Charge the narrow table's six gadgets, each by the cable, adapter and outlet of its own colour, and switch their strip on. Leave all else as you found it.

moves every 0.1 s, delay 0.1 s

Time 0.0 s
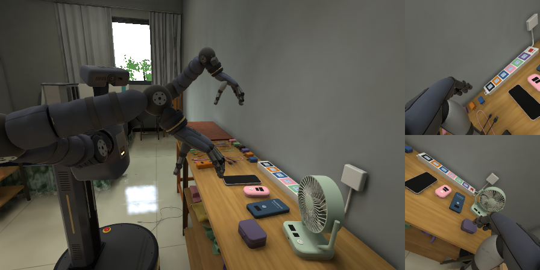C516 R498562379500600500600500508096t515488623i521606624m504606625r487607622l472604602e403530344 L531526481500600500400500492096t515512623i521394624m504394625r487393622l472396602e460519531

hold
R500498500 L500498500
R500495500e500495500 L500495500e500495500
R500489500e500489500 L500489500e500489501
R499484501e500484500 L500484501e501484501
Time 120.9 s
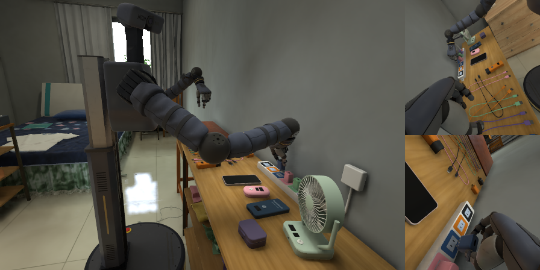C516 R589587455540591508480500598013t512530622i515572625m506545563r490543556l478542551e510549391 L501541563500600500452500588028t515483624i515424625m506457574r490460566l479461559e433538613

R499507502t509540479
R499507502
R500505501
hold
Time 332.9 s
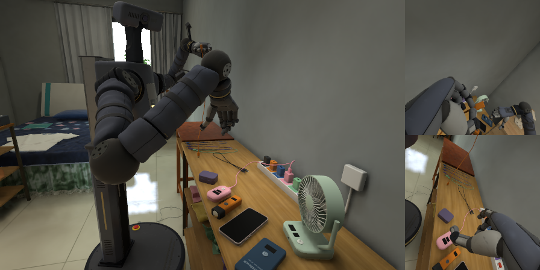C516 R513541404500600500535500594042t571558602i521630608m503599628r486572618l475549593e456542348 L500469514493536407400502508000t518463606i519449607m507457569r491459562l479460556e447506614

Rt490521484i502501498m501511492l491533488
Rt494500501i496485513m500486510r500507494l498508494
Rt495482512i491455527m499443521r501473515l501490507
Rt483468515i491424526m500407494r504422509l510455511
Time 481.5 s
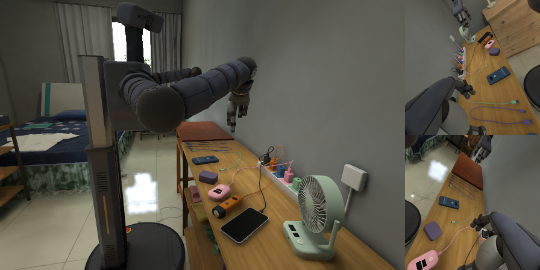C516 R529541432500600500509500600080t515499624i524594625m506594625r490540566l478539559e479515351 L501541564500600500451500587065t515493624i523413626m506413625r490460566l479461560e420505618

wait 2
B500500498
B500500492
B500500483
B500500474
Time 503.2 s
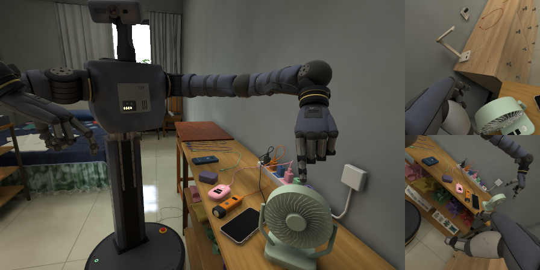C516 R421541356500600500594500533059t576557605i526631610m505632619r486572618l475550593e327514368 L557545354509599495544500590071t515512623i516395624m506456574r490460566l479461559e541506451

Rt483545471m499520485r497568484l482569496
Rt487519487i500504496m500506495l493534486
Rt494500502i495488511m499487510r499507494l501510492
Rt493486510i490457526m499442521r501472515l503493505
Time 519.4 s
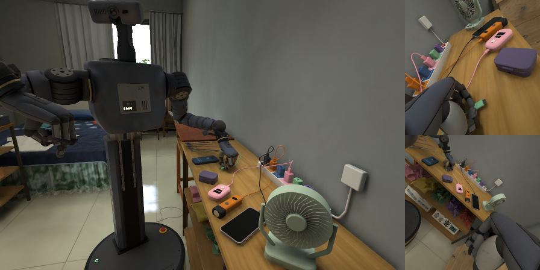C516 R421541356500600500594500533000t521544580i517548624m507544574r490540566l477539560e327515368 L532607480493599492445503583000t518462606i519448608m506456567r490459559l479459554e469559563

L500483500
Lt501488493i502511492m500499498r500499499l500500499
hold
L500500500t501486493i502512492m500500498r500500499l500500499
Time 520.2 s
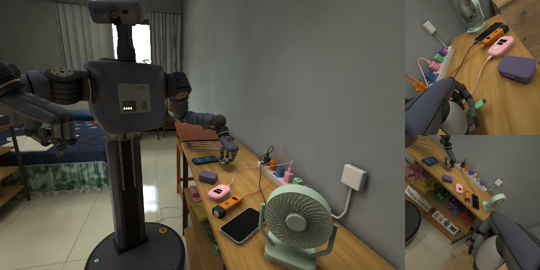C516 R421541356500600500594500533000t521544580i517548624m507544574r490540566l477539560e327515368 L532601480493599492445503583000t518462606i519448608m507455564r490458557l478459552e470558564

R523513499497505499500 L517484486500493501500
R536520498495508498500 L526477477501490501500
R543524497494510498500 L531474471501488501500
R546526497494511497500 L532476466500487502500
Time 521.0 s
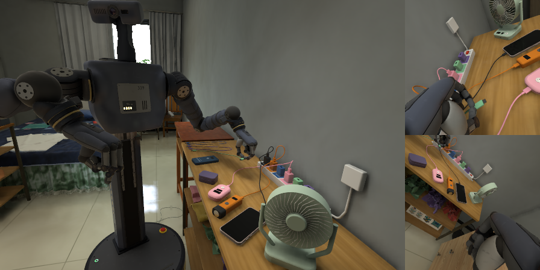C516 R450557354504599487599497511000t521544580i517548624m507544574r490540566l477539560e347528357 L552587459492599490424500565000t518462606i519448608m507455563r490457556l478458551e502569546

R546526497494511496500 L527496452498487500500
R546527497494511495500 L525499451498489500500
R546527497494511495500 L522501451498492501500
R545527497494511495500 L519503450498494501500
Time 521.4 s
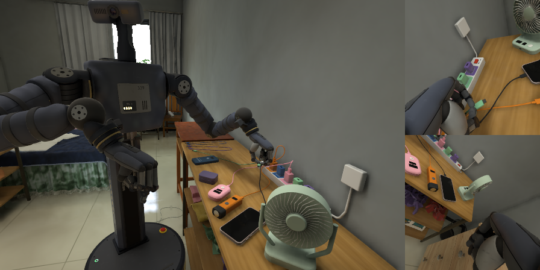C516 R469568353507597478600492495000t521544580i517548624m507544574r490540566l477539560e364538354 L564585439493599487413500550000t518462606i519448608m507455563r490457556l478458551e519572526

R545527497494511495500 L516505450497496500500
R546527497493511494500 L513508450
R546527497494511494500 L510510450498501501500
R545527497494510494500e542522517 L509511451498502501500
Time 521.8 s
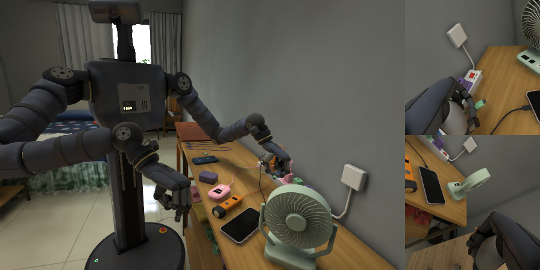C516 R489579351510594469597483481000t521544580i517548624m507544574r490540566l477539560e382550358 L571588418492598484410500544000t518462606i519448608m507455563r490457556l478458551e525573505

R545528497494510494500e542519519 L508512451497502500500
R546528497494510494500 L506514453497502500500
R546527497494510493500 L503517457498502500500
R541524497495509494500 L499520464498502500500
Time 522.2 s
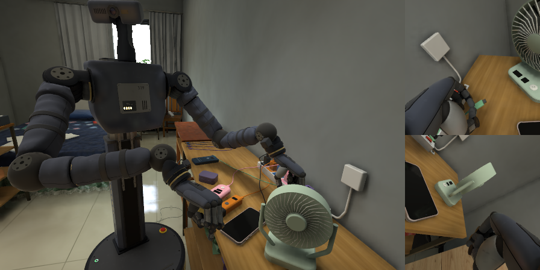C516 R509591350512591460591474468000t521544580i517548624m507544574r490540566l477539560e401559366 L575593397490598482411500546000t518462606i519448608m507455563r490457556l478458551e526572486

R532521498496508495500 L495522473
R520513498497505496500 L492523480
R508506499 L491522484
R501501499 L492520486
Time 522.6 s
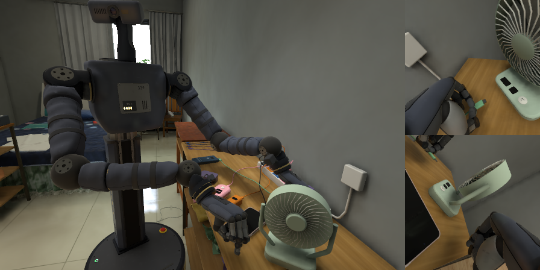C516 R523599349514587453585465461000t521544580i517548624m507544574r490540566l477539560e415563376 L574602384490598481412500548000t518462606i519448608m507455563r490457556l478458551e523572476

L494518488500500500500
L496513492
hold
L499500500
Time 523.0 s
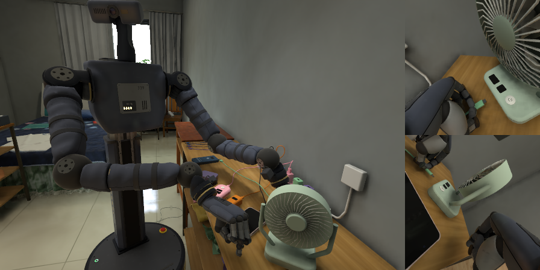C516 R524599349515587453585464460000t521544580i517548624m507544574r490540566l477539560e415563376 L572610379490598481412500548000t518462606i519448608m507455563r490457556l478458551e520573472

hold
hold
hold
hold
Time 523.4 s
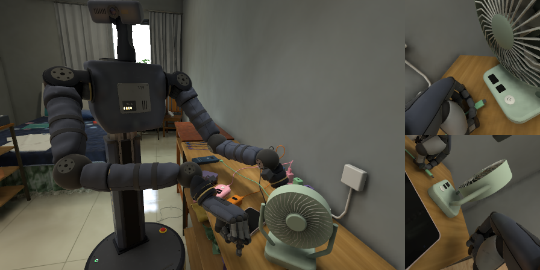C516 R524599349515587453585464461000t521544580i517548624m507544574r490540566l477539560e415563376 L571609379490598481412500548000t518462606i519448608m507455563r490457556l478458551e520573473

R499500499
hold
hold
R500500501500501500500
R501499507497505499500
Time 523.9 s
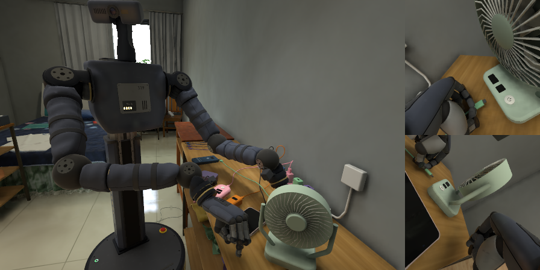C516 R523599349515587453585464460000t521544580i517548624m507544574r490540566l477539560e415563376 L571609379490598481412500548000t518462606i519448608m507455563r490457556l478458551e520573473

R502498514495509498500
R502497520493512497500
R502496523492514497500e518506520
R502496524491514496500e521501518
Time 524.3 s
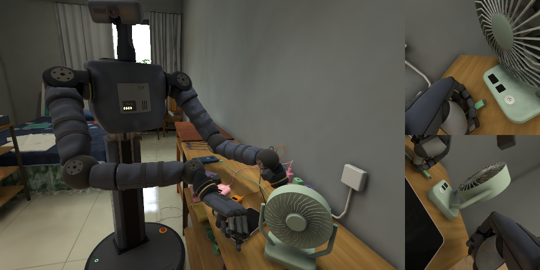C516 R524598355510583445577458452000t521544580i517548624m507544574r490540566l477539560e420566384 L571609379490598481412500548000t518462606i519448608m507455563r490457556l478458551e520573473

R502496522491513496500e522497516
R502497518492511496500e520494512 L500500500
R502497514494509497500e517492508
R501498507497505498500e510495504
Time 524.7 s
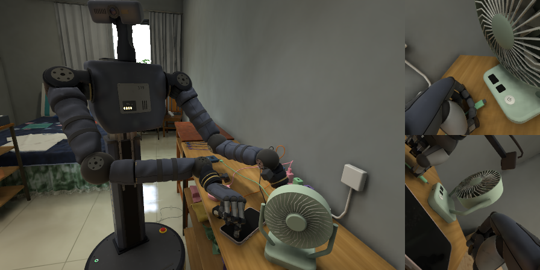C516 R524597363504575434565448445000t521544580i517548624m507544574r490540566l477539560e428564389 L571609379490598481412500548000t518462606i519448608m507455563r490457556l478458551e520573473

R500500503e503498501
hold
hold
L500499500500500497500
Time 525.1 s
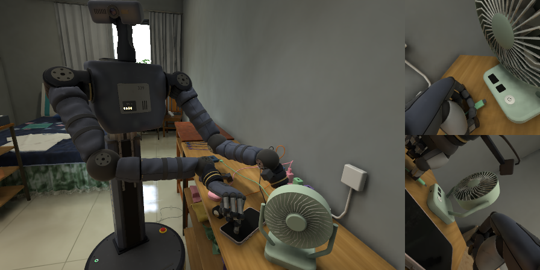C516 R524596364503574433563446444000t521544580i517548624m507544574r490540566l477539560e429564389 L571609379490598481412500548000t518462606i519448608m507455563r490457556l478458551e520573473

L500499499500500495500
L499499498500500494500
L499499498500500494500
L499499498500500494500
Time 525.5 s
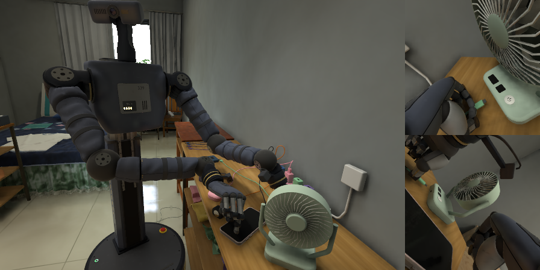C516 R525596364503574433563446444000t521544580i517548624m507544574r490540566l477539560e429564389 L572609379496598481412505548000t518462606i519448608m507455563r490457556l478458551e519574473

L499499499500500494500
L499499499500500494500
L500499499500500494500
hold
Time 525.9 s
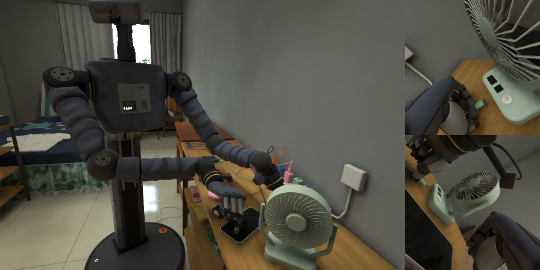C516 R525596364503574433563446444000t521544580i517548624m507544574r490540566l477539560e429564389 L572609378504598481413513548000t518462606i519448608m507455563r490457556l478458551e518575474

hold
L499500499
L498501498
L498501498
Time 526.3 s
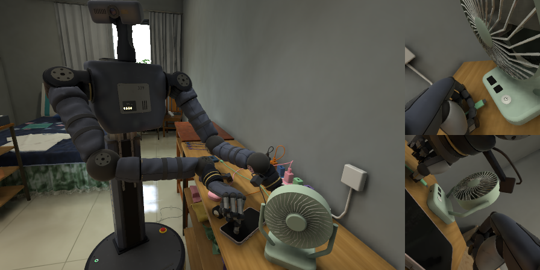C516 R525596364503574433563446444000t521544580i517548624m507544574r490540566l477539560e429564389 L572609378507598481414516548000t518462606i519448608m507455563r490457556l478458551e517575474

L499500498
L499500498
L498500497
L498500497
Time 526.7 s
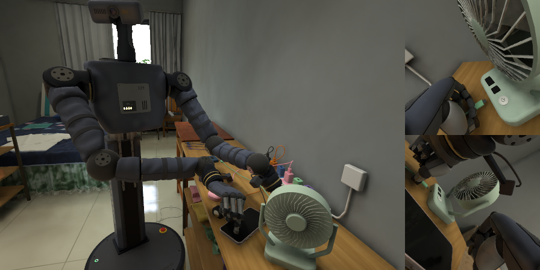C516 R524596364503574433563446444000t521544580i517548624m507544574r490540566l477539560e429564389 L571609377507598481414516548000t518462606i519448608m507455563r490457556l478458551e517575473

hold
L499500499
hold
hold
hold
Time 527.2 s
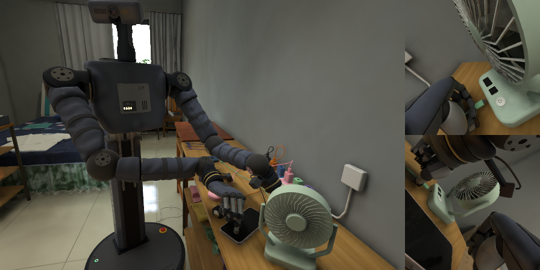C516 R524596364503574433563446444000t521544580i517548624m507544574r490540566l477539560e429564389 L570609376507598481414516548000t518462606i519448608m507455563r490457556l478458551e517575472

L499499499
L499499498
L499499498
L499500498
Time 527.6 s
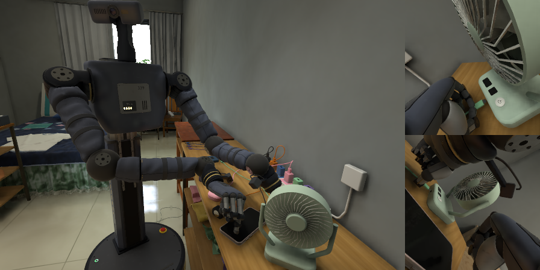C516 R524596364503574433563446444000t521544580i517548624m507544574r490540566l477539560e429564389 L570609375507598481414516548000t518462606i519448608m507455563r490457556l478458551e517575472

L499500498
L499500498
L498499497
hold
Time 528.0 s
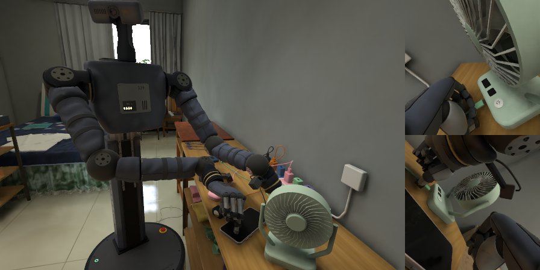C516 R525596364503574433563446444000t521544580i517548624m507544574r490540566l477539560e429564389 L570609375507598481414516548000t518462606i519448608m507455563r490457556l478458551e516575471

L498500498
L499500498
hold
hold
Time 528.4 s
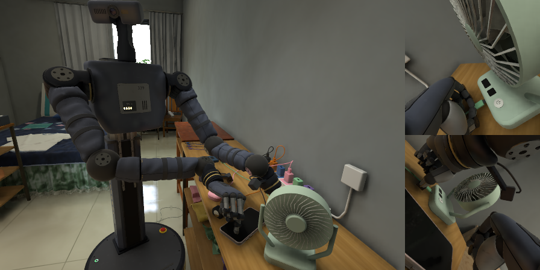C516 R525596364503574433563446444000t521544580i517548624m507544574r490540566l477539560e429564389 L569609374507598481414516548000t518462607i519448608m507455563r490457556l478458551e516575470

hold
Rl502496501
hold
hold
hold
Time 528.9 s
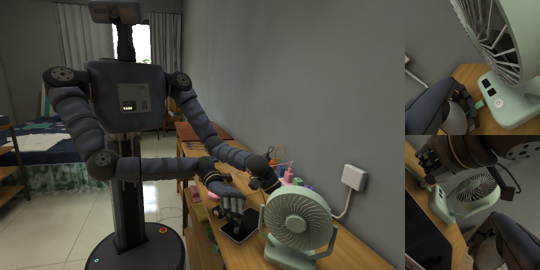C516 R525596364503574433563446444000t521544580i517548624m507544574r490540566l479535561e429564389 L569609374507598481414516548000t518462607i519448608m507455563r490457556l478458551e516575470

hold
hold
hold
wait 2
R500481499504496501500e497488483
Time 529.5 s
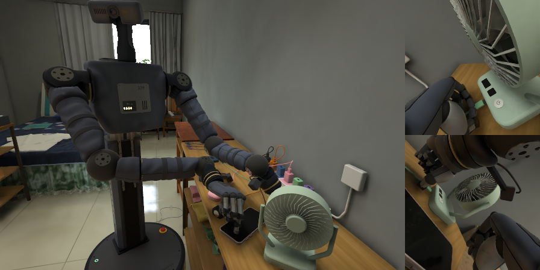C516 R524596364503574433563446444000t521544580i517548624m507544574r490540566l479535561e429564389 L569609374507598481414516548000t518462607i519448608m507455563r490457556l478458551e516575470

R501462498508492502500e495474466
R502449497510489502500e494467461
R504446497512488502500e493469467
R510443495513487501500e496471475
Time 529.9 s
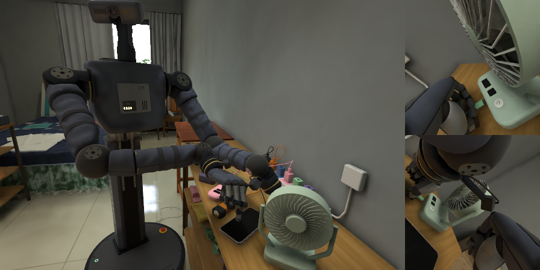C516 R525584364508580440569453446000t521544580i517548624m507544574r490540566l479535561e428555378 L569609374507598481414516548000t518462607i519448608m507455563r490457556l478458551e516575470

R516445494512486501500e501472482
R526452491511486500500e508471489
R535460488511486499500
R543470486511486498500e521466501
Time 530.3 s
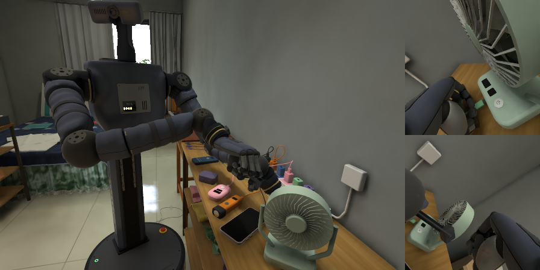C516 R532561362517589458580463453000t521544580i517548624m507544574r490540566l479535561e428543370 L569609374507598481414516548000t518462607i519448608m507455563r490457556l478458551e516575470

R548479485511486498500e524458504
R545486485509487497500e523457507
R537492487507489497500e521465512
R521504492504494498500e513482510
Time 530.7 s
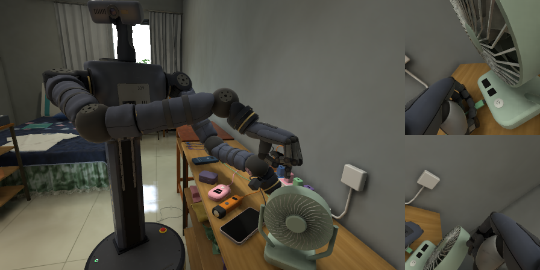C516 R552551357525594476588468465000t521544580i517548624m507544574r490540566l479535561e438526372 L569609374507598481414516548000t518462607i519448608m507455563r490457556l478458551e516575470

R507515497e504497504
R500518499500500499500e499503499
R499514499e498501498
R499510499e499498498
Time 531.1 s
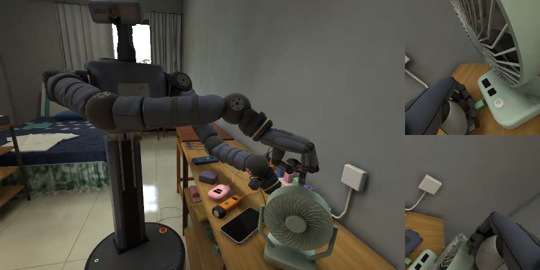C516 R558555355528594481589467469000t521544580i517548624m507544574r490540566l479535561e442521374 L569609374507598481414516548000t518462607i519448608m507455563r490457556l478458551e516575470

R500508500e501499500
R500509500
R500512499e502501501
R500514499e501499500 Lt502485491i503514490
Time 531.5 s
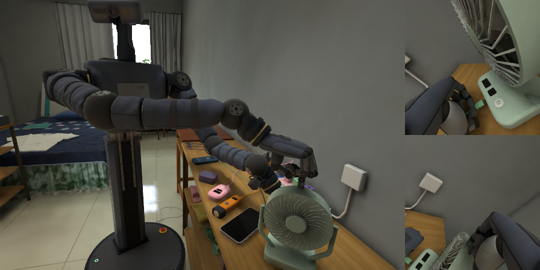C516 R557557355529594481589466469000t521544580i517548625m507544574r490540566l479535561e441521374 L569609374507598481414516548000t518462607i519448608m507455563r490457556l478458551e516575470

R501515499e501499501
hold
hold
hold
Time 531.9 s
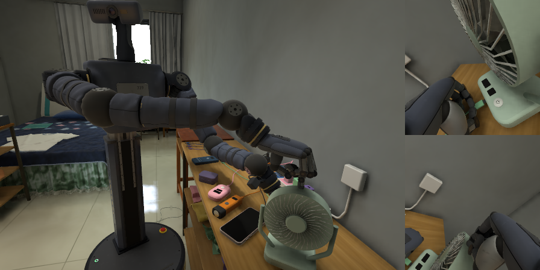C516 R557557355530593481588465469000t521544580i517549625m507544574r490540566l479535561e441519373 L569608374508598481414516548000t518462607i519448608m507455563r490457556l478458551e516575470

L503502501
L504503504
L505504504
L505503503
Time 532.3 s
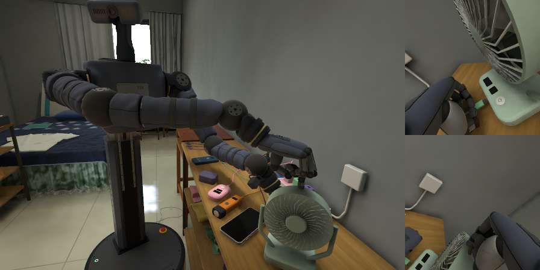C516 R557557355530593481588465469000t521544580i517549625m507544574r490540566l479535561e441519373 L569609375508598481414516548000t518462607i519448608m507455563r490457556l478458551e516575471

L503503500
L500502497
L500502495
L500502496
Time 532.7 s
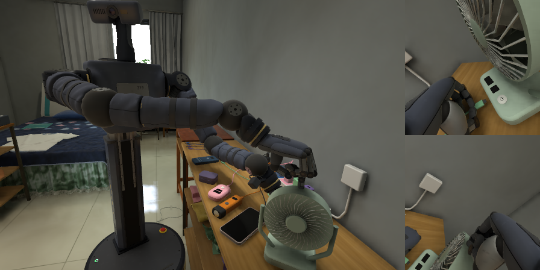C516 R557557355530593481588465469000t521544580i517549625m507544574r490540566l479535561e441519373 L570609375508598481414516548000t518462607i519448608m507455563r490457556l478458551e516575472

hold
hold
hold
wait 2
L503504498
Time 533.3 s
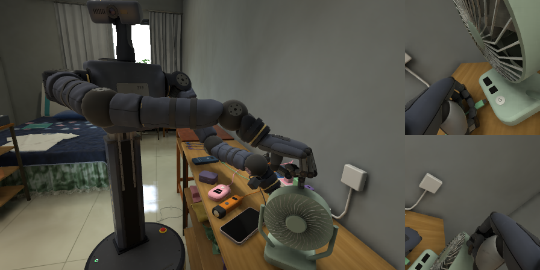C516 R557557355530593481588465469000t521544580i517549625m507544574r490540566l479535561e441519373 L569609375508598481414516548000t518462607i519448608m507455563r490457556l478458551e516575471

L504504498
hold
hold
hold
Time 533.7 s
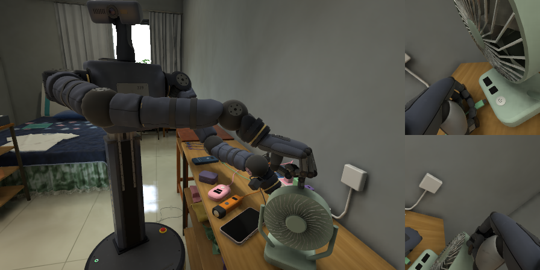C516 R557557355530593481588465469000t521544580i517549625m507544574r490540566l479535561e441519373 L570609375508598481414516548000t518462607i519448608m507455563r490457556l478458551e516575471

L501502498
L501501497
L500501496
hold
L501502497
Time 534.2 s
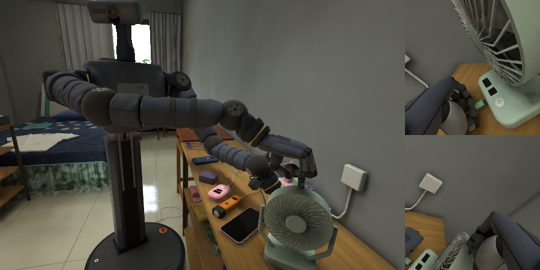C516 R557557355530593481588465469000t521544580i517549625m507544574r490540566l479535561e441519373 L569609374508598481414516548000t518462607i519448608m507455563r490457556l478458551e516575470

L501502496
L500502496
L499502495
L499502494
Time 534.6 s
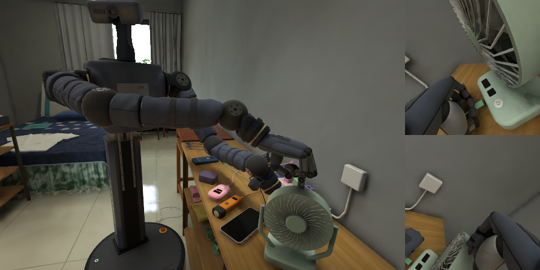C516 R557557355530593481588465469000t521544580i517549625m507544574r490540566l479535561e441519373 L569609373508598481414516548000t518462607i519448608m507455563r490457556l478458551e516575469

L498502494
hold
hold
hold
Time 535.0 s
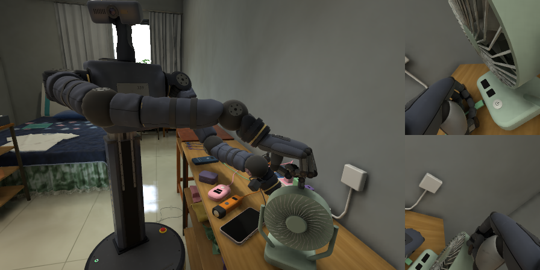C516 R557557355530593481588465469000t521544580i517549625m507544574r490540566l479535561e441519373 L569609373508598481414516548000t517462607i519448608m507455563r490457556l478458551e516575469

R501515499 L498502494
L497502493
L497502492
hold
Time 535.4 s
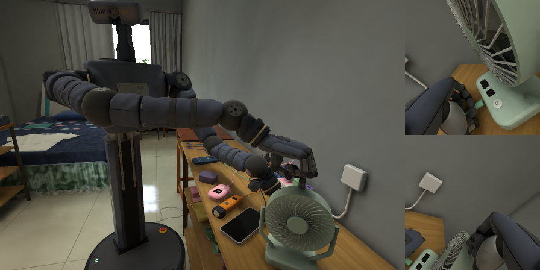C516 R557557354530593480588465469000t521544580i517551626m507544574r490540566l479535561e441519373 L569609372508598481414516548000t517462607i519448609m507455563r490457556l478458551e516574468

L497501493
L497501493
L497501492
R501514501
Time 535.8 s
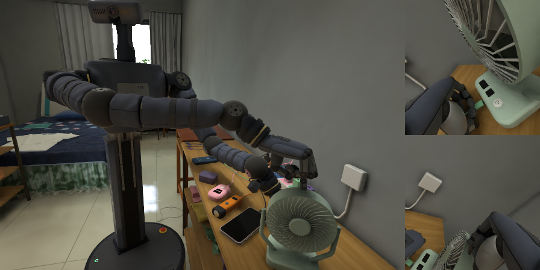C516 R557557354530593480588465469000t521544580i516553626m507544574r490540566l479535561e441519373 L568609371508598481414516548000t517462607i519448609m507455563r490457556l478458551e515574467

hold
L498501494
hold
hold
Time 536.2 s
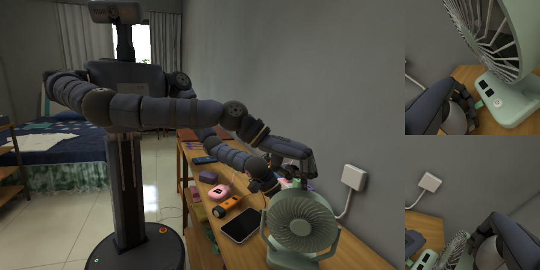C516 R557557354530593480588465469000t521544580i516554626m507544574r490540566l479535561e441519373 L568609371508598481414516548000t517462607i519448609m507455563r490457556l478458551e515574467

L499501496500500500500
R501513501 L500502497
R502510501 L501502498
R503507500
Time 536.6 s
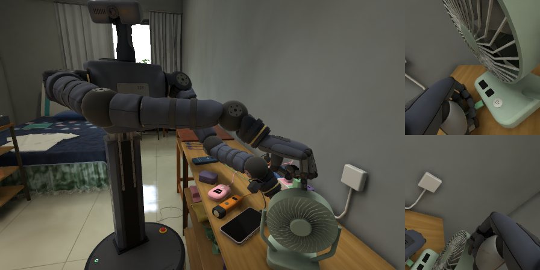C516 R557557354530593480588465469000t521544580i516554626m507544574r490540566l479535561e441519373 L568609371508598481414516548000t517462607i519448609m507455563r490457556l478458551e515574467

R503504499 L501502499
R503502499 L501502499
R502500499
R501499499
